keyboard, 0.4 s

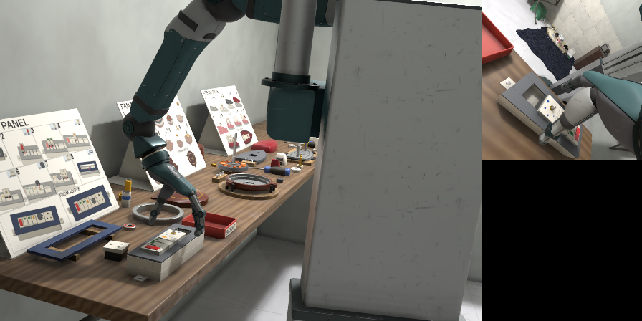R -108 428 1186, -5 99 -14, 95 0 -32, 96, tips 15 -12 123, 24 105 124, 6 106 125. Base. Camera 504, 2 22 98, 100 -10 0

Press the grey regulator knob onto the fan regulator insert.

> a12 r28 w16 k5 q16 j14 x30 thumb 0 21 1 index 0 -20 0 middle 0 -22 0
